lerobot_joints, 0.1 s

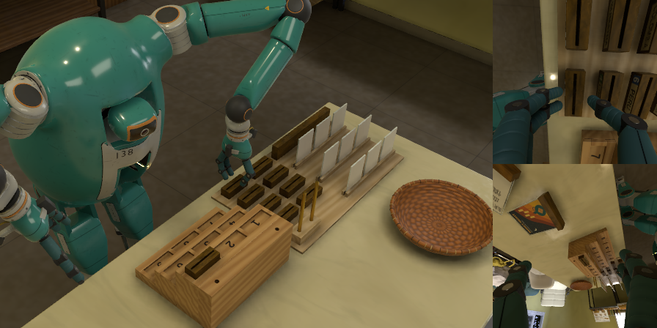R joints 71 119 -56 111 136 -69 -144, 379 -391 1095, 22 42 -88, -89 45 -1, 126, tips 0 -75 146, 12 74 147, -12 74 147. L joints 102 72 -124 139 -118 52 93, 277 240 806, 0 0 -100, 100 -1 0, 36, tips 0 27 145, 12 -26 147, -12 -26 147. Torso joints 467. Base. Camera 1138 -867 2025, -46 62 -64, 77 63 5
{"right_j1.pos": 71.4, "right_j2.pos": 119.3, "right_j3.pos": -55.8, "right_j4.pos": 110.7, "right_j5.pos": 135.9, "right_j6.pos": -69.5, "right_j7.pos": -143.9, "right_grip.pos": 100, "right_thumb_x.pos": 0.0, "right_thumb_y.pos": -74.9, "right_thumb_z.pos": 145.6, "right_index_x.pos": 11.5, "right_index_y.pos": 73.7, "right_index_z.pos": 146.7, "right_middle_x.pos": -11.5, "right_middle_y.pos": 73.7, "right_middle_z.pos": 146.7, "left_j1.pos": 101.8, "left_j2.pos": 72.2, "left_j3.pos": -123.7, "left_j4.pos": 139.2, "left_j5.pos": -118.2, "left_j6.pos": 51.9, "left_j7.pos": 93.1, "left_grip.pos": 29, "left_thumb_x.pos": 0.0, "left_thumb_y.pos": 27.2, "left_thumb_z.pos": 145.4, "left_index_x.pos": 11.5, "left_index_y.pos": -25.9, "left_index_z.pos": 146.5, "left_middle_x.pos": -11.5, "left_middle_y.pos": -25.9, "left_middle_z.pos": 146.5, "t1.pos": 467.0, "forward.pos": 0.0, "left.pos": 0.0, "turn_left.pos": 0.0}

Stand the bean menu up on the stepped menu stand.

{"right_j1.pos": 71.4, "right_j2.pos": 119.3, "right_j3.pos": -55.8, "right_j4.pos": 110.7, "right_j5.pos": 135.9, "right_j6.pos": -69.5, "right_j7.pos": -143.9, "right_grip.pos": 100, "right_thumb_x.pos": 0.0, "right_thumb_y.pos": -74.9, "right_thumb_z.pos": 145.6, "right_index_x.pos": 11.5, "right_index_y.pos": 73.6, "right_index_z.pos": 146.8, "right_middle_x.pos": -11.5, "right_middle_y.pos": 73.6, "right_middle_z.pos": 146.8, "left_j1.pos": 99.7, "left_j2.pos": 70.9, "left_j3.pos": -123.6, "left_j4.pos": 137.7, "left_j5.pos": -119.5, "left_j6.pos": 51.3, "left_j7.pos": 93.1, "left_grip.pos": 29, "left_thumb_x.pos": 0.0, "left_thumb_y.pos": 27.2, "left_thumb_z.pos": 145.4, "left_index_x.pos": 11.5, "left_index_y.pos": -26.1, "left_index_z.pos": 146.5, "left_middle_x.pos": -11.5, "left_middle_y.pos": -26.1, "left_middle_z.pos": 146.5, "t1.pos": 466.9, "forward.pos": 0.0, "left.pos": 0.0, "turn_left.pos": 0.0}
